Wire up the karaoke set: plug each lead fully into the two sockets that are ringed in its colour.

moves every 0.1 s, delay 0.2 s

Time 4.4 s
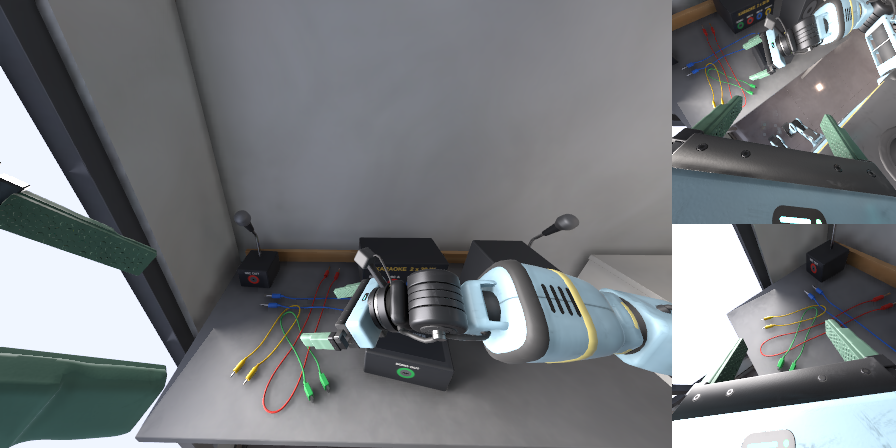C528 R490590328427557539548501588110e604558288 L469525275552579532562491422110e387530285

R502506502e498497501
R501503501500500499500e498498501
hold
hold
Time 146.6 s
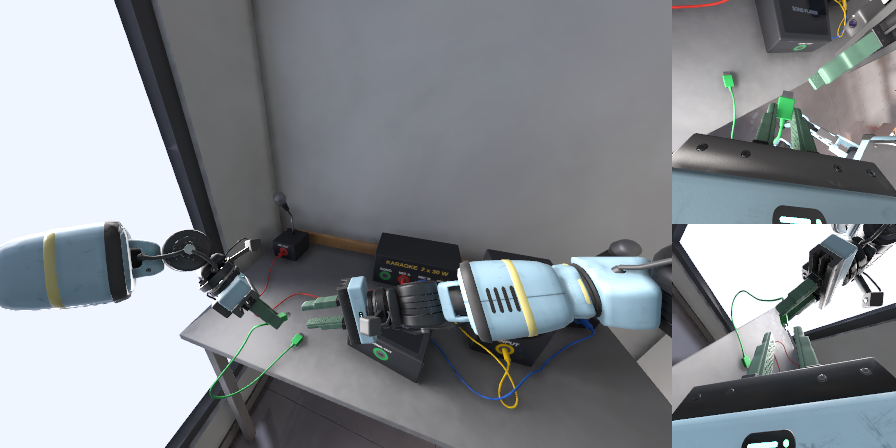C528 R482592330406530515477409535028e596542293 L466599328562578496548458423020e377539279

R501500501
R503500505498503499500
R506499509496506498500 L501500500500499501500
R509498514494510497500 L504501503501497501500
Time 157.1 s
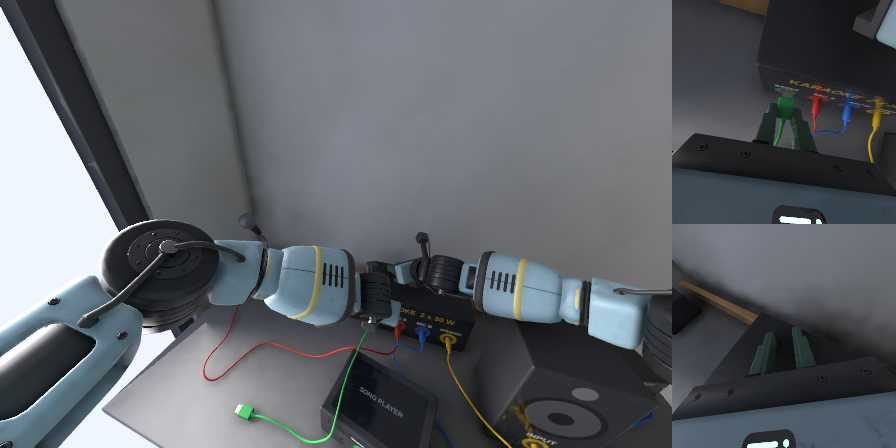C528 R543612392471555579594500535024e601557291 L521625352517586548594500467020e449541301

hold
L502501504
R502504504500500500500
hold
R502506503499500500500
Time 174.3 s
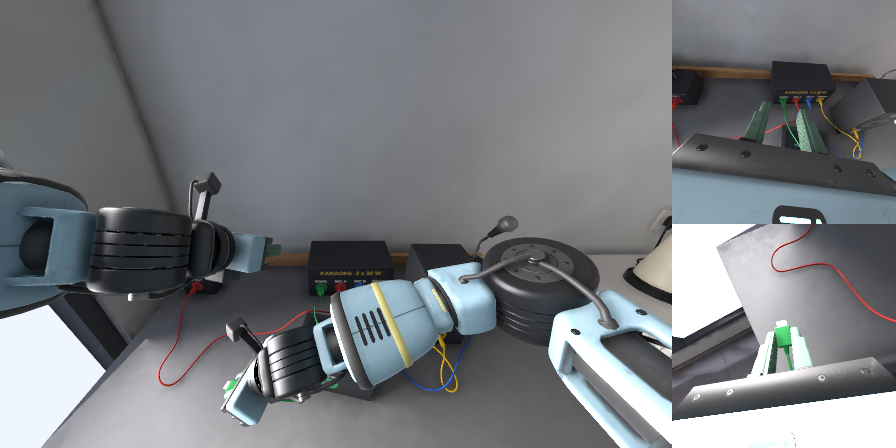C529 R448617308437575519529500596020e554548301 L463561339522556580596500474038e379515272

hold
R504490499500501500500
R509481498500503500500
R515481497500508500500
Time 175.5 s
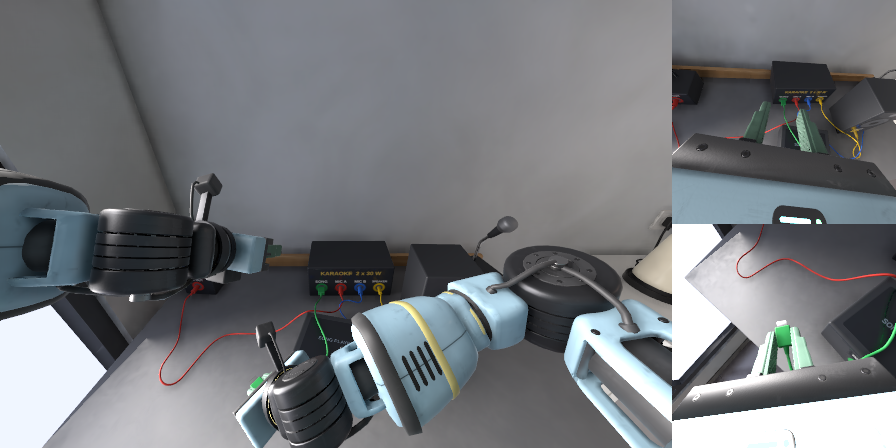C528 R462613306450575543566500575020e561550302 L464561339523556580596499473038e379516272

R516511498501518501500e494515499 L518525505500514501486
R516512497500518500500e492515499 L521528505500517501500
R516512497500518500500e491515498 L522530505500518500500
R516511498500518500500e490515497 L523530505500518500500
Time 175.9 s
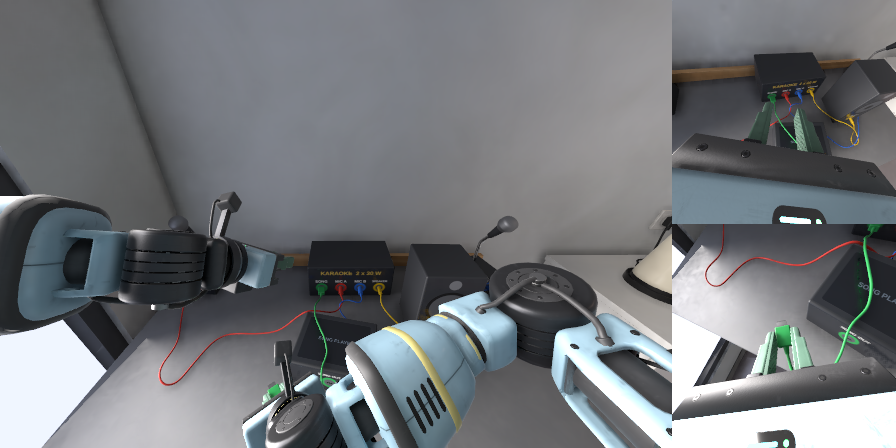C528 R469618305463574556584500555020e559557301 L471570341537556574590500456025e379520275

R516510498500518501500e491515497 L523530505500518500500
R517512497500518500500e491515497 L522531505499518500500
R517512496501518500500e489508498 L522530505500519500500
R516511497501518500500e486501499 L522529504500518500500
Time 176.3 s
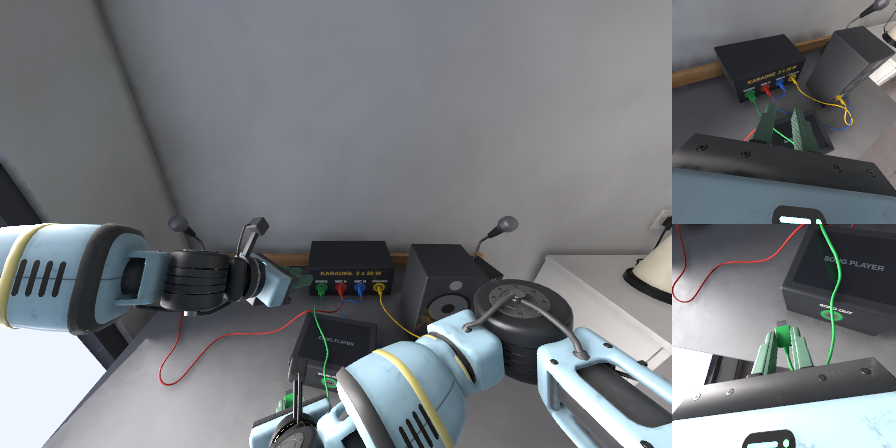C528 R477623304480575563595501530020e556563300 L480583343555557561574500433024e382527280

R516512497500518500500e486498499 L522532504500518501500
R517512498500518500500e488497499 L523531504500518501500
R517511499500517500500e489496499 L523530504500518500500
R514511500500514500500e490496500 L520531503500517500500
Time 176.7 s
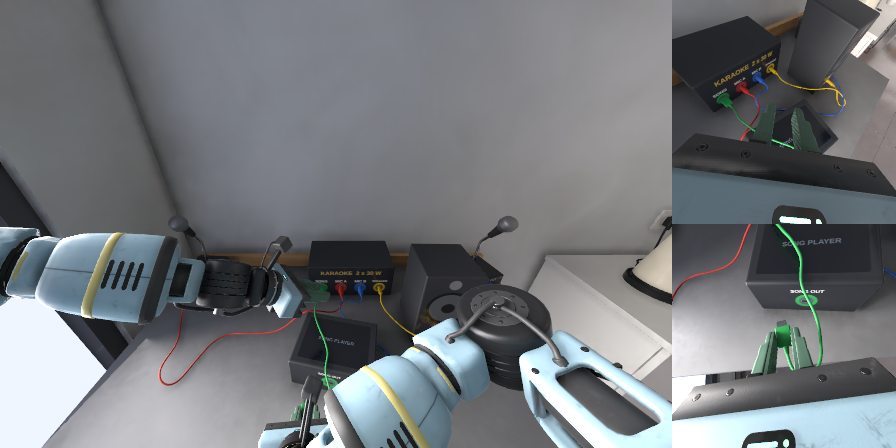C528 R484628303498574567600500503020e551565300 L490597345569557544554500416024e390529287

R512510503500512500500e492494500 L518531503500517500500
R509510506500508500500e495494500 L516531502500514500500
R507509508500505500500e499494501 L513529501500510500500
R504505506500503500500 L507526500500506501500
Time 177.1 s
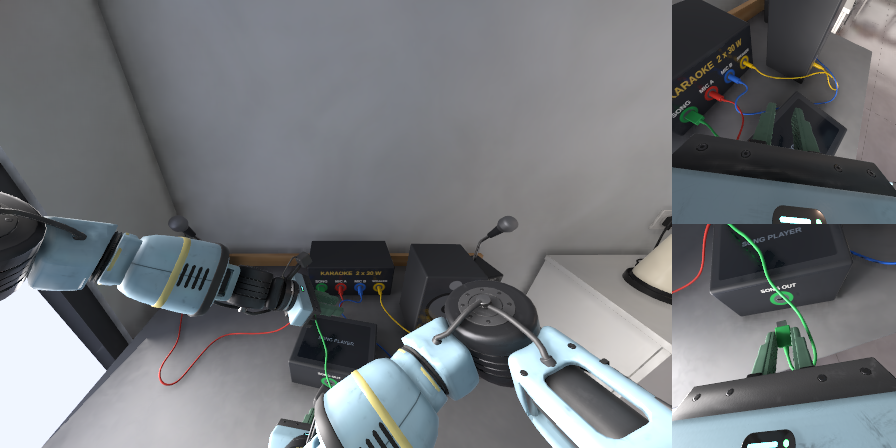C528 R490633303512574566599500483020e547563300 L498610346578557525530500405024e407529295

R501501502 L503518501
L501510501500501500500
hold
hold
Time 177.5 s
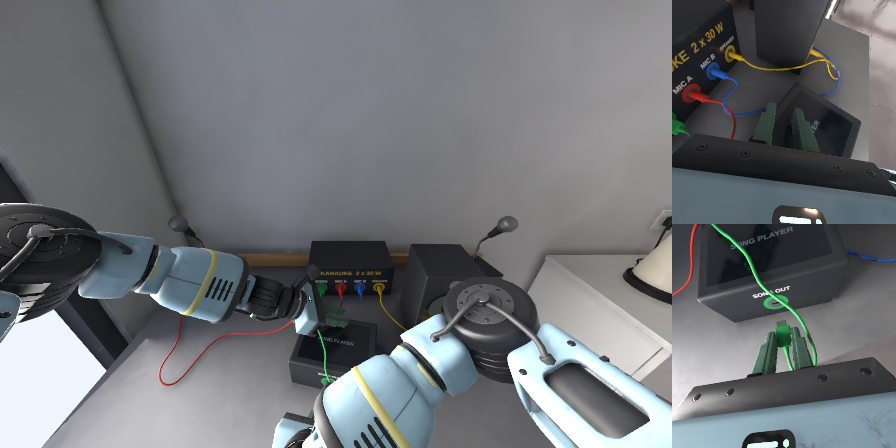C528 R491634305514574566598500479020e546562300 L501620346580558519523500403024e414535298

hold
L499502500
L500507500
L500510500
L500511500
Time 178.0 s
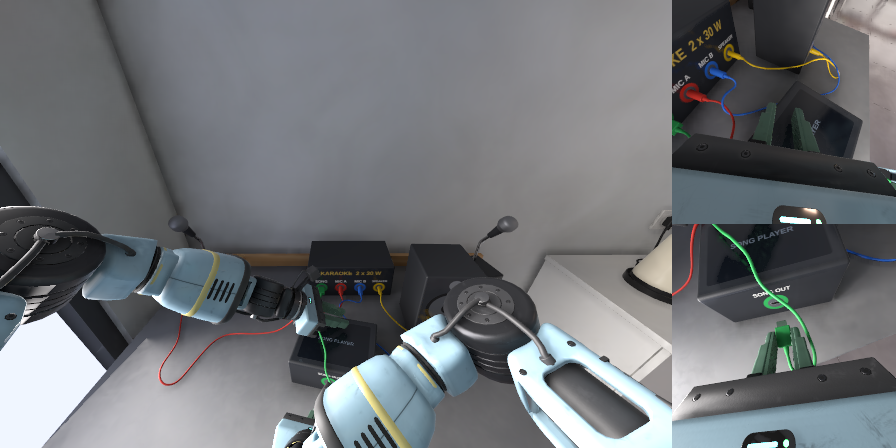C528 R491634305514574566598500479020e546562300 L501621347580557518522500403024e415536298

L500510500
L499513499
L499514500
L498515500
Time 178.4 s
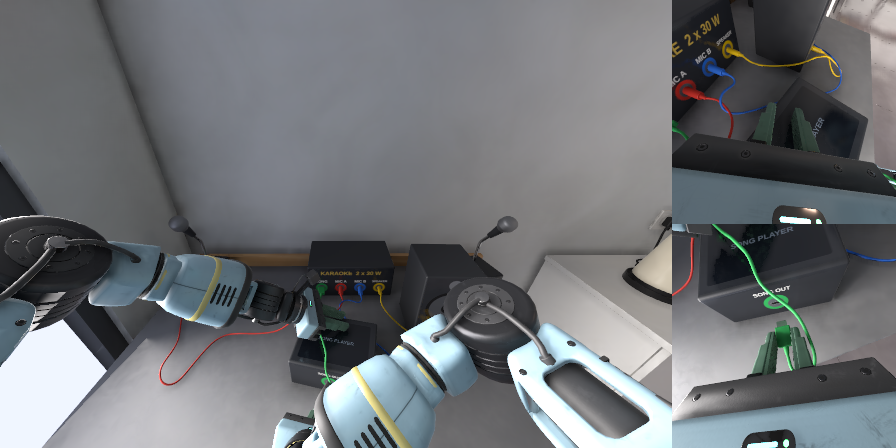C528 R491634305514574566598500479020e546562300 L501623347580556518522500403024e415540299

hold
hold
R500499509 L498516498
R501498517500501500500 L498518498
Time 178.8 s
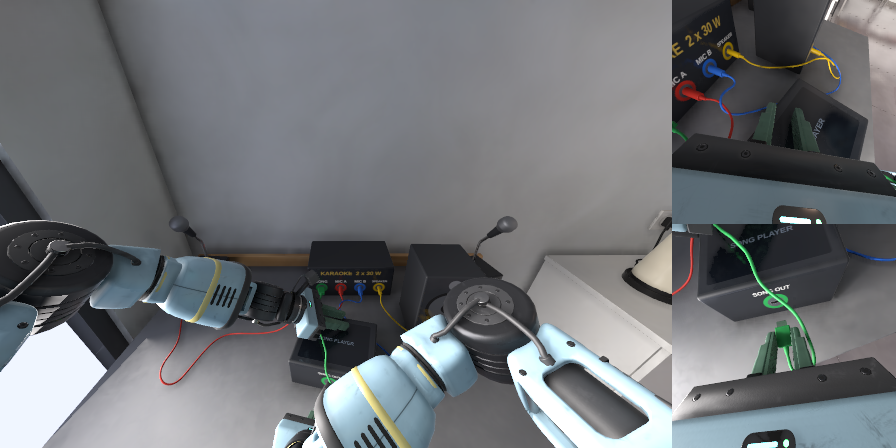C528 R491635305514574566598500479020e546562300 L501623348582555518522499403024e414541299

R501497519 L499519499
R501498515 L498521499
R501501512
R501504509
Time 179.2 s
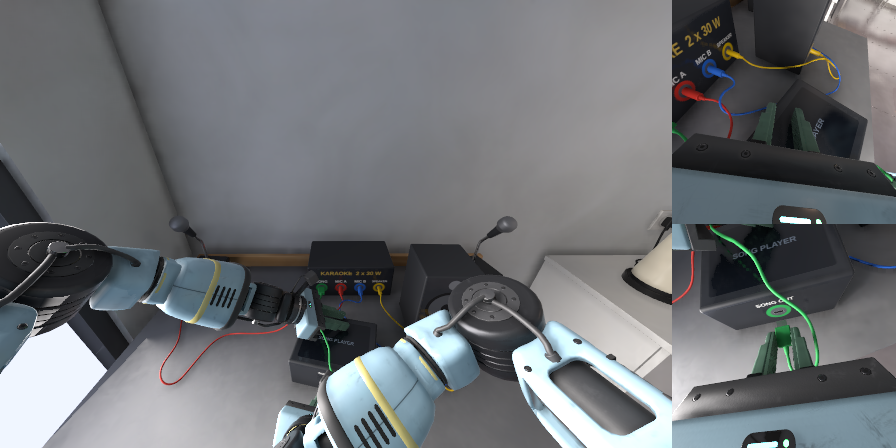C528 R491634310515574566598500478020e548561301 L501623348582554518522499403024e414541300

R500505506
R500505505
R501503505
R501501506
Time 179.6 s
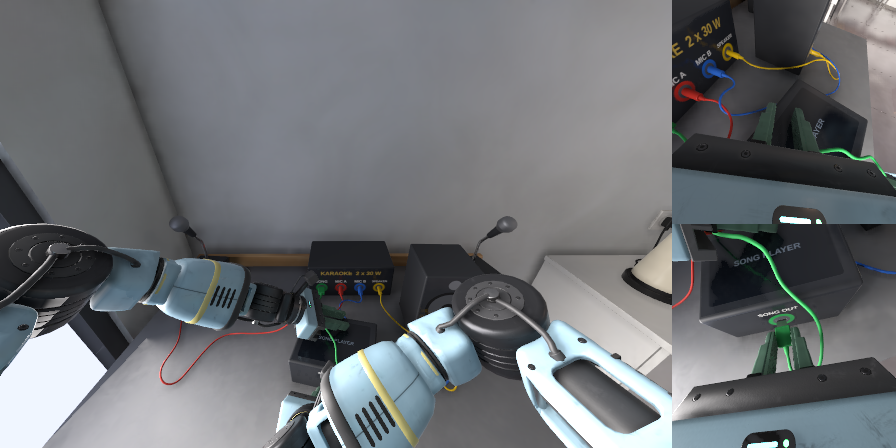C528 R492635314514574566598500479020e549561301 L501623348582554518522499403024e414542300

R501500507
R501499507
hold
hold
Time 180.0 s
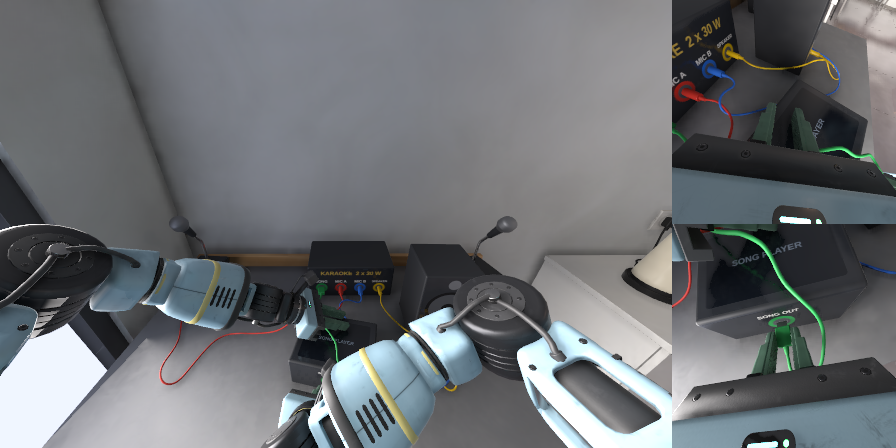C528 R492636315514574565598500479020e549562301 L501623348582553518522499403024e414542300

R502500511 L498522499
R503500516
R503500518
R504500520
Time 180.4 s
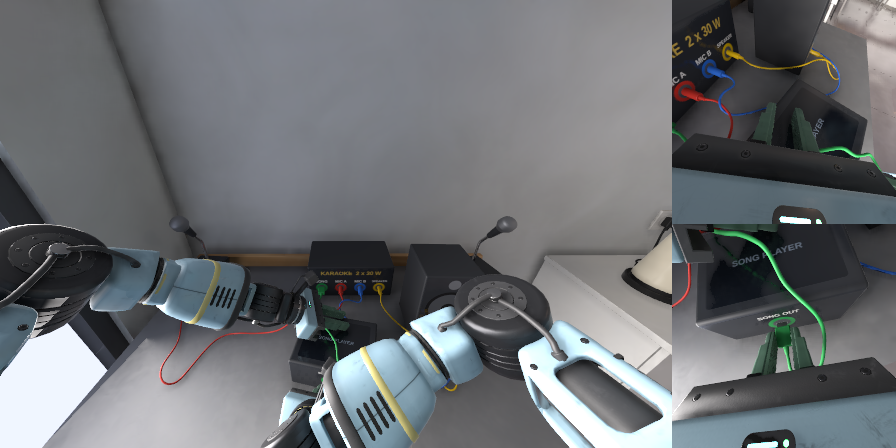C528 R492636315514575565598500479020e550561301 L501623348582554519522499403024e414542300

L498523500
hold
hold
hold
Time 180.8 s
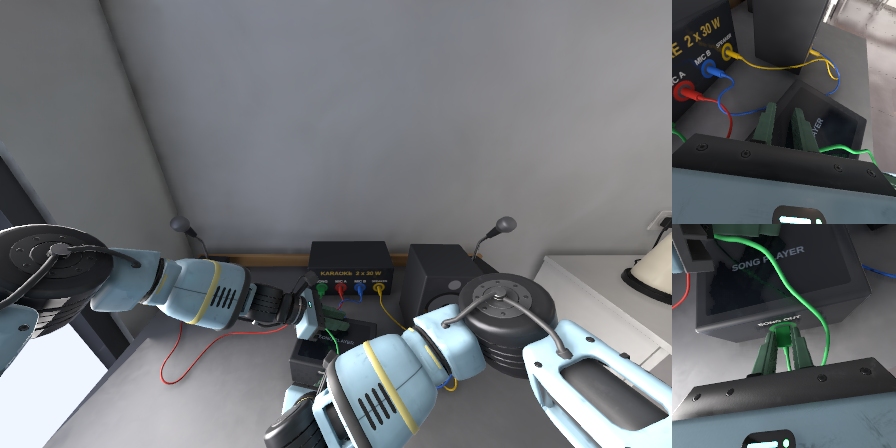C528 R492636318514576564598500479020e551561302 L502623348582554519522499403024e414542300

R502500510503501500518e497496500 L497512500
R501500505 L497500500
R500500502 L499489500
R500498498 L500478498
R500489496 L495468492501499501500
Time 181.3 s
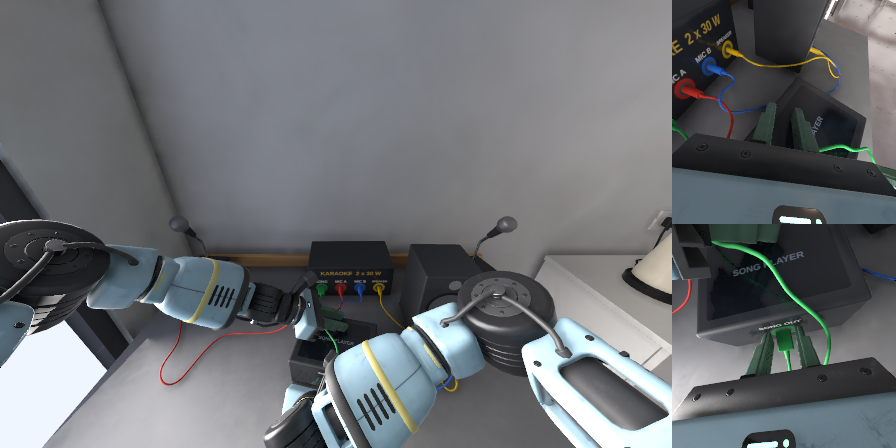C528 R492636317514575565598500478037e550560301 L501623347581556518523499403024e414540299

R499480493 L490463488500497501500
R499469491501499500500 L484461483500495501500
R500460489502498499500 L480462478500492501500
R503454490502496499500e507470502 L478463476500488501500
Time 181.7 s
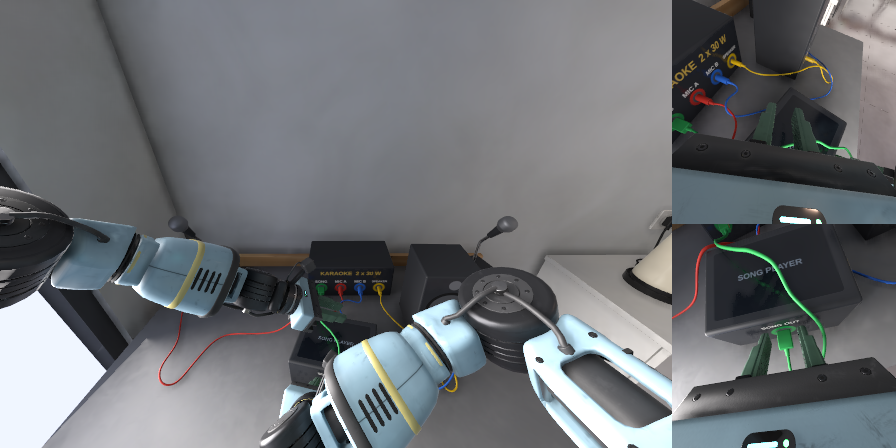C528 R492631316514574566598500478038e550558301 L499610344579557520525500403024e411528295

R506453493503493499500e513465501 L478464476499486501500
R513457500506489499500 L478466477499486501500
R519463508507486499500 L480467479500488500500
R524473515508485499500 L483473481499492500500
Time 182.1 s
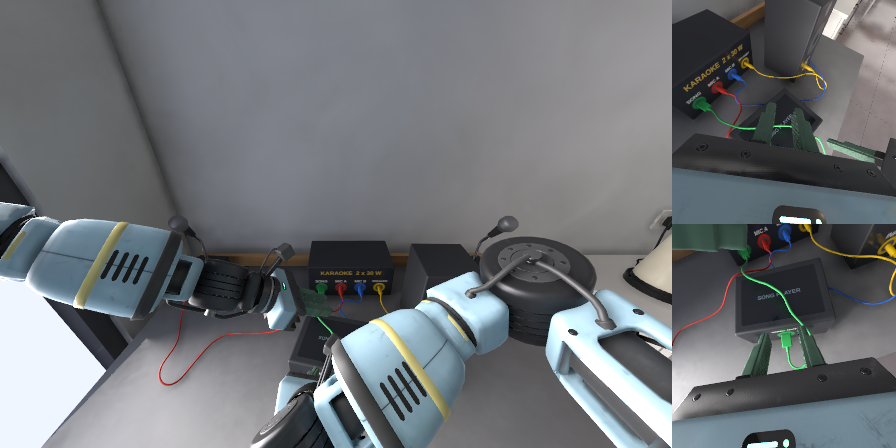C528 R493611312510571569599500485038e554545301 L490594334574559533540501409024e393518284

R527478519508485500500 L486477484499496501500e482491479
R531479521507485501500 L490483488500498501500e485497484
R534478523507486501500 L492488491e488500488
R536478524505490500500 L496493495e494498493
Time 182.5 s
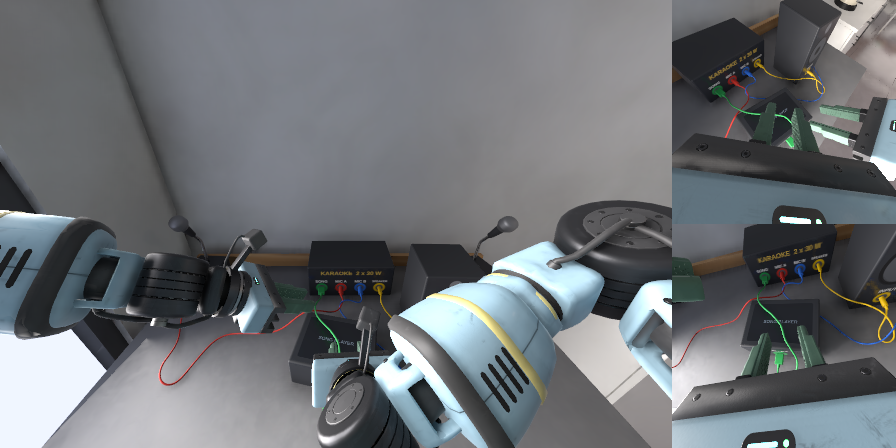C528 R503598317494562578600500507038e572534299 L482581326569559542552501415024e381516274

R534479522503494500500 Le498499498
R530482519502496500500
R526486516
R520489513e523493482
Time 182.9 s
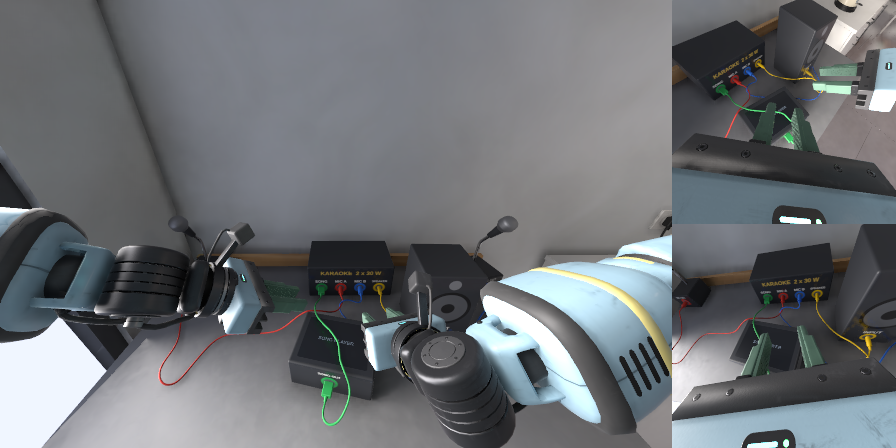C528 R518588327481556581597500523038e598527288 L480577323568559543553501415024e377516270

R514492509
R508496505
hold
hold
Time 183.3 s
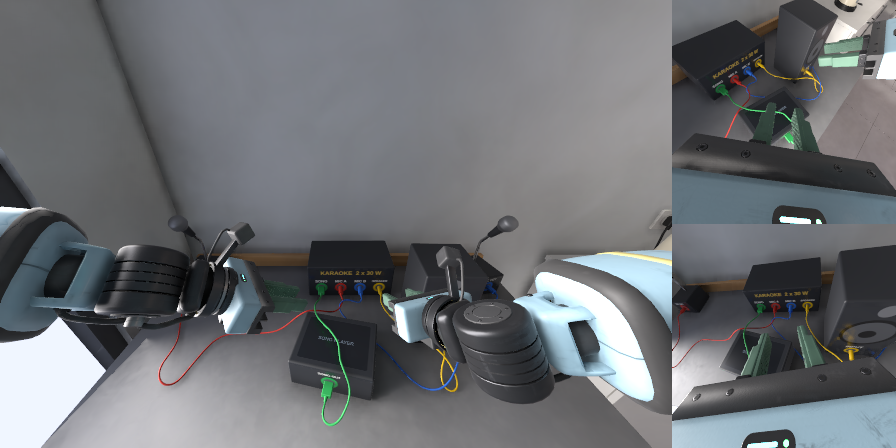C528 R527583333479555581597500525038e609524280 L480577323568559543553501415024e377515270

hold
hold
hold
hold
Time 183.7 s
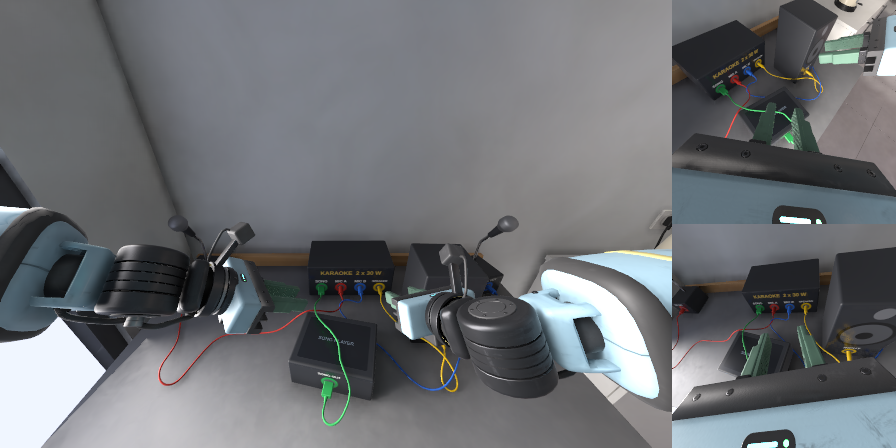C528 R528582333479555581597500525038e610524279 L480577323568559543553501415024e377515270

hold
hold
hold
hold
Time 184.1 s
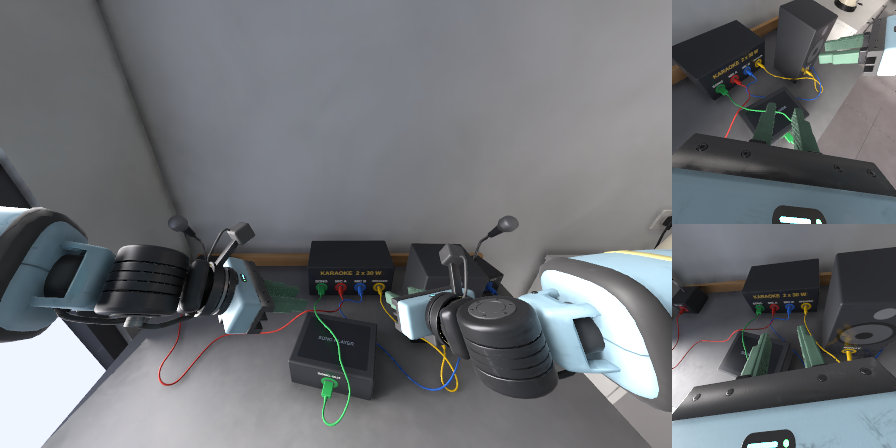C528 R528582333479555581597500524038e610524279 L480577323568559543553501415024e377515270

done
